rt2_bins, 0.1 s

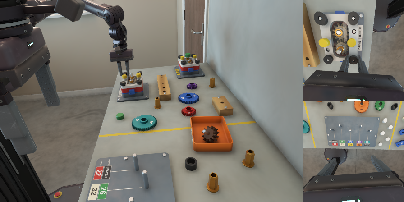R 339 -437 314, 0 0 -100, 0 -100 0, 110. L 447 298 88, 0 0 -100, -98 20 0, 25. Base. Camera 483 -712 470, 8 87 -49, 99 -14 -9

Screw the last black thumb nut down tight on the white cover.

0 128 128 128 128 128 128 0 128 128 128 128 128 83 216 128 128 128
